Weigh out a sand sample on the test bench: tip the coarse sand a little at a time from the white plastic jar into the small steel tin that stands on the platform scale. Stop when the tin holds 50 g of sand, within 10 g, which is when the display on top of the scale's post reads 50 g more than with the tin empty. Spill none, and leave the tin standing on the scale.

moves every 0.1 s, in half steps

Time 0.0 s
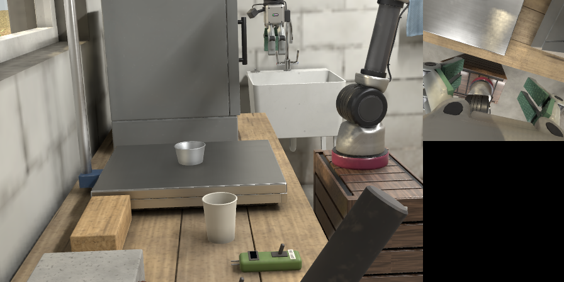C514 R549544701500600501500499600112

R502498500500500500492
R504502487498496502500
R505508467493490505500
R504518442487482508500
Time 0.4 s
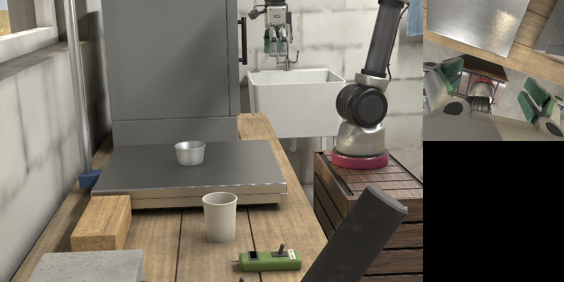C514 R549546698498600499497501600112

R505526424484474511500
R505530410480470514500
R506534404476470514500
R505536398474472515500
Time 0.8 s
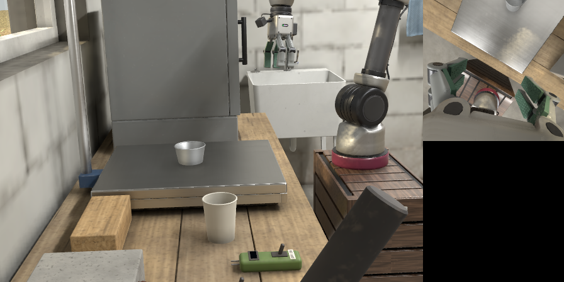C514 R549553678491598483474514596104

R504538394474474513500
R502538392474474513500
R502540392475478510500
R502540392475480508500
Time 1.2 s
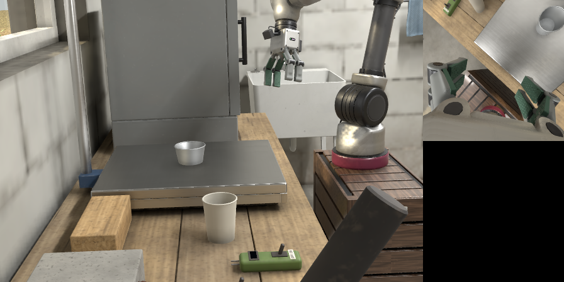C514 R549561659488594467459525587104

R500540392475482508500
R498542393475486508500
R498542393477490510500
R496544393479494510500
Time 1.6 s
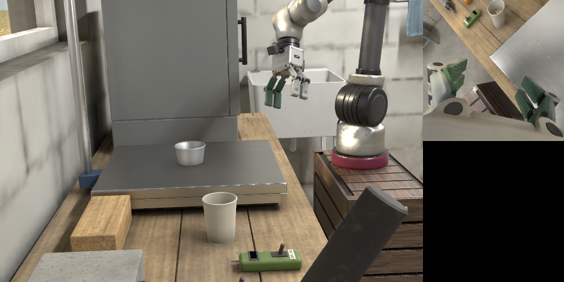C514 R548572634487586451447536577104

R492544396479496510500
R491546396480498512500
R489546398482502513500
R487546399484506515500
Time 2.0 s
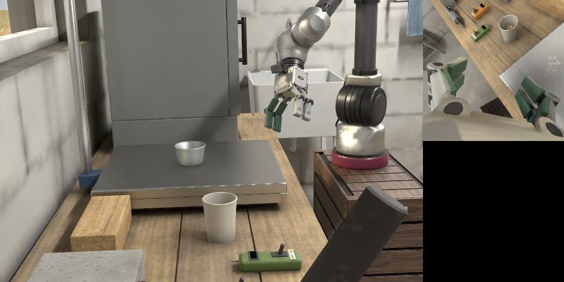C514 R546582612481578441444541572104

R483548399487508518500
R479552402490512522500
R474552405492514524500
R477542423494514523500
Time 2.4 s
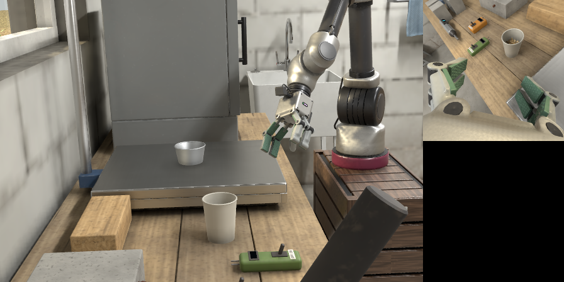C514 R541592594467571438444538574104

R483526448497512519500
R488514467500512512500
R489510473502510510500
R489512473502508510500
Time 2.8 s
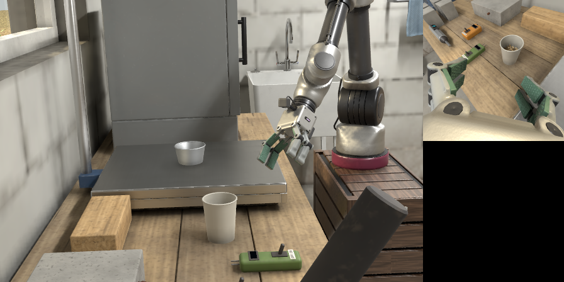C514 R537598585454566441447532578104

R489514473502508512500
R482522465503514518500
R470530456504522524500
R466536455507526527500
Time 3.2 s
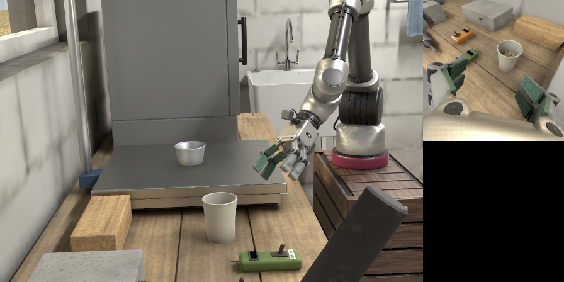C514 R532604577439561449452523585104

R465534463509528527500
R467532471510528525500
R466528477510530525500
R467526483510530525500
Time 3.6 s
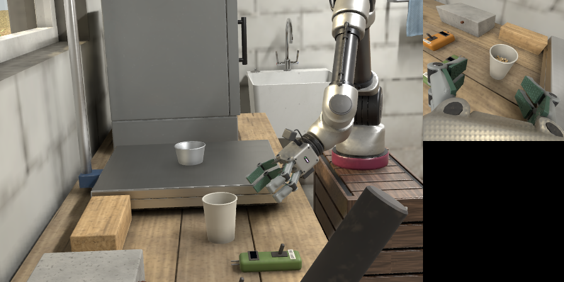C514 R525611571420551468469509594104

R468524489512530522500
R473518494509526517500
R479514497506522513500
R488506500503514508500
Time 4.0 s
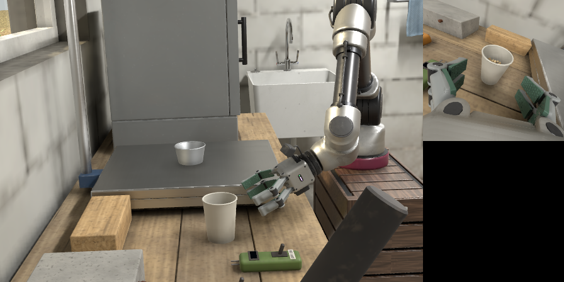C514 R519615569411543487485501599104

hold
R501496504500500502500
R502496502
hold
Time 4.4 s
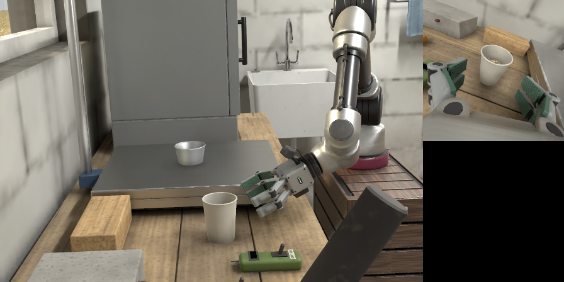C514 R519615569410542487486500599104

R490502500
R475510498
R459520495
R448524493
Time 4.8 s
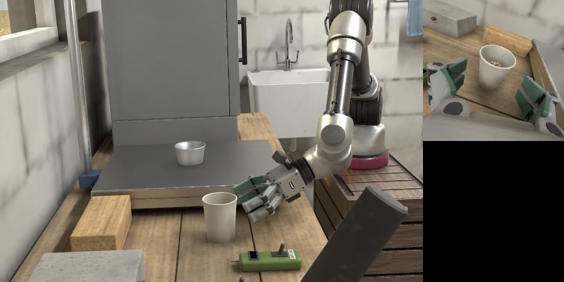C514 R512618568410542488486500599104

R440528492
R440528492
R448524493
R461516495
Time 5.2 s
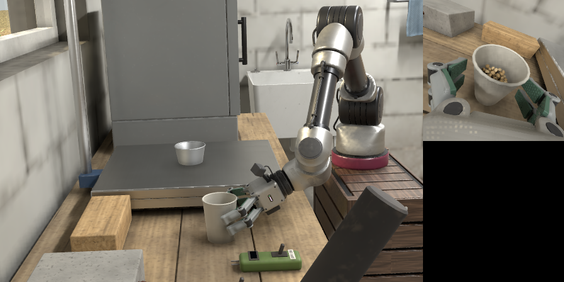C514 R500625566410542488486500599104

R477506498
R492500501
hold
R502496502500500500466
hold
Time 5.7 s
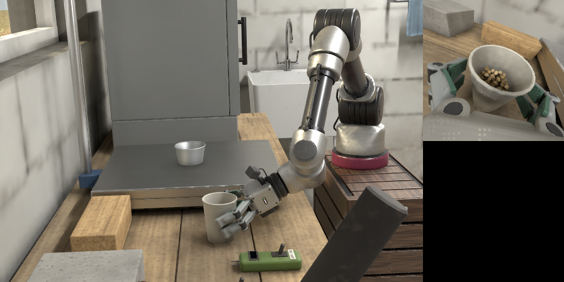C514 R498626566410542488486500599104

hold
hold
hold
hold
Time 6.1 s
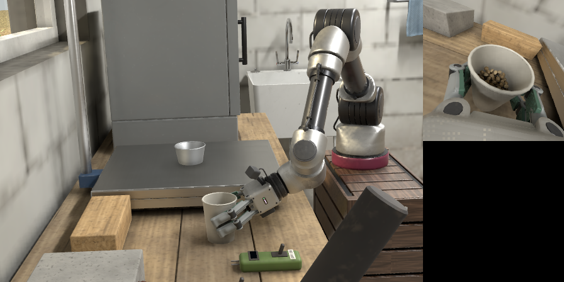C514 R498626566410542488486500599074

hold
R502496502500500500495
hold
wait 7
R503494504
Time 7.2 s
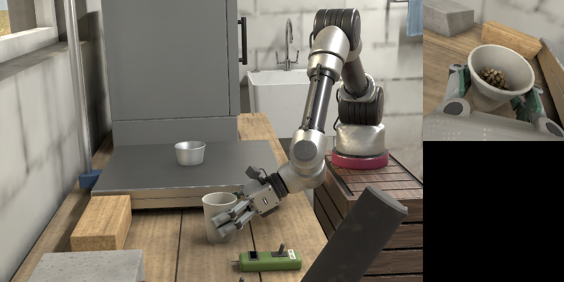C514 R498626566410542488486500599074

R503492504
R503492504
hold
hold
R502492502
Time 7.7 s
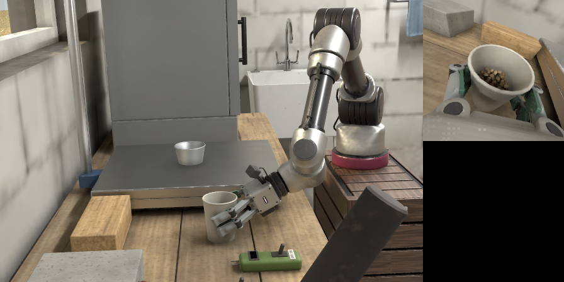C514 R498625566410542488486500599074

R503470504
R501442506
R497412517
R493396530500502500500
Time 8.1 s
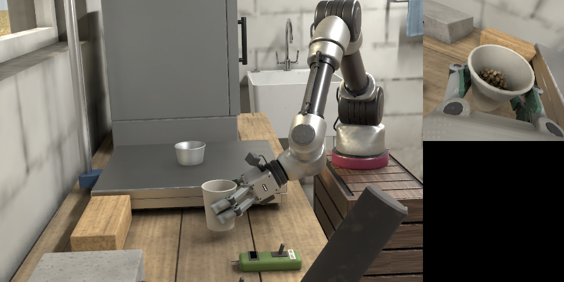C514 R498615568410542488486500599074

R486392547500506500500
R482400562500512500500
R475414579500516500500
R473428590498520500500
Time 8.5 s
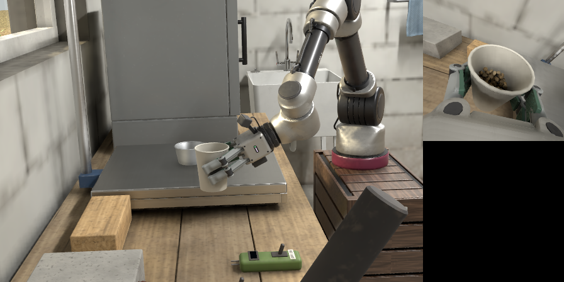C514 R494595580410543494493500600074

R468444601494524501500
R469454605488526502500
R469466603478524502500
R471476594470520503500
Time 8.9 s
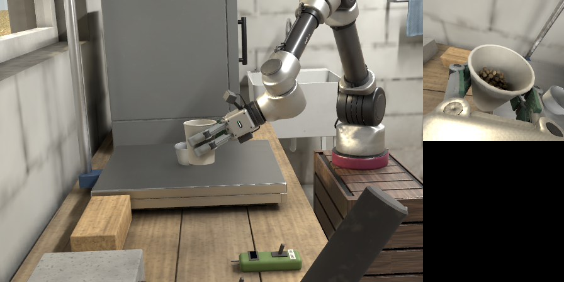C514 R487586600410542505509509599074

R474486588466518506500
R477492581465516506500
R477494577463514508500
R476496575463512508500
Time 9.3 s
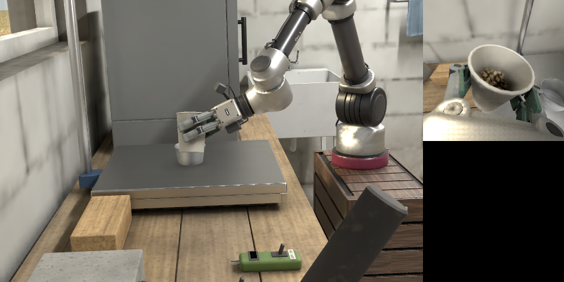C514 R482585616409540504518531593074

R479500577463510508500
R477504579463510510500
R475506581463508510500
R477508577465504510500
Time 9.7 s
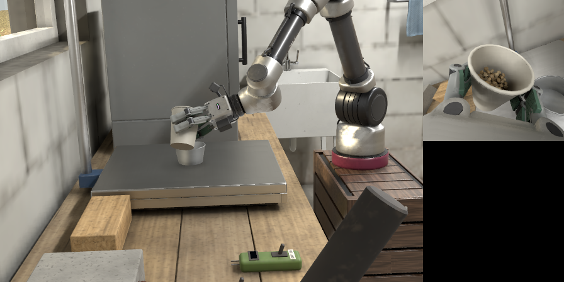C514 R476586633406535499521559578074

R486504549463502510500
R495496517464502512500
R500490500462502513500
R502486500462500513500
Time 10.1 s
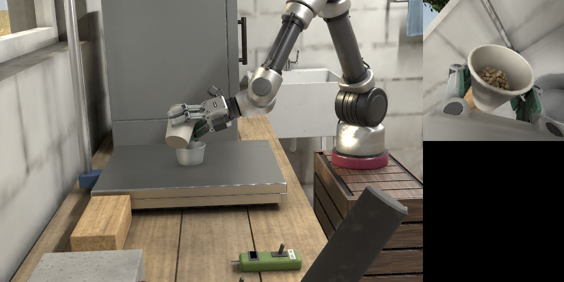C514 R474586640404526492516579560074

R500484500463500510500
R500482502467500510500
R500484502473502509500
R503486504477500508500
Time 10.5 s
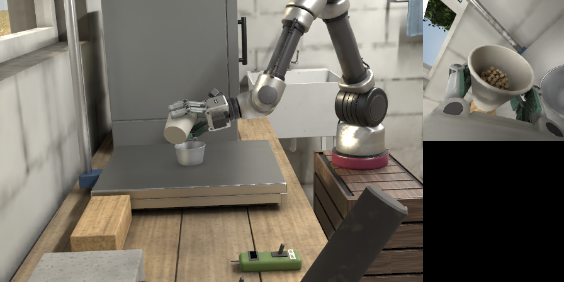C514 R474584640403518486511591541074

R503488504481500505500
R503488504483500505500
R503488504483500505500
R503490504483500505500
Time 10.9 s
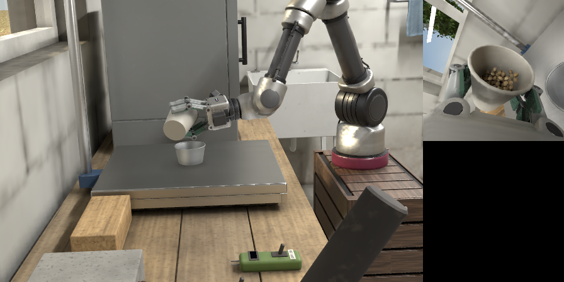C514 R474582640402512484508596526074

R503490506483500507500
R503490506483502507500
R503492506483500505500
R503492504485500505500
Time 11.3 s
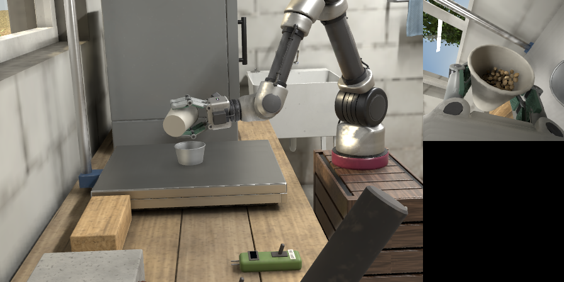C514 R474581641402506483504599514074

hold
hold
hold
hold
